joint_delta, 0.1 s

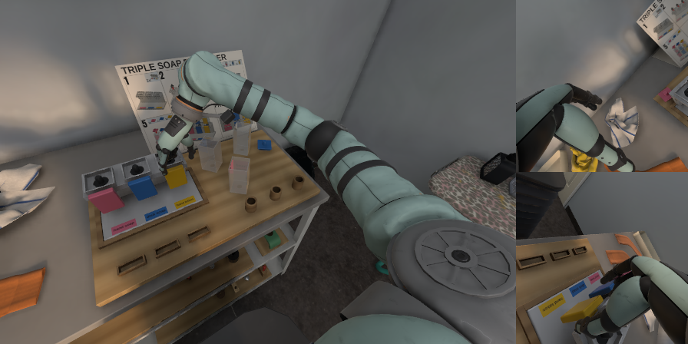R joints 71 41 -40 85 133 -103 -26, 509 -76 1012, 9 4 -99, -33 94 1, 41, tips 13 3 105, 13 76 106, 5 36 62. L joints 132 85 -93 104 124 -92 74, 498 263 1241, 0 0 -100, -100 0 0, 81, tips 13 10 103, 18 -89 104, 3 -90 105. Torso joints 244. Base. Head -31 41. Camera 130 -43 1369, 55 -39 -74, -51 -86 7

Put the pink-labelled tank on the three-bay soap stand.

R461552527512583425386501t500500500i500500500m500500500
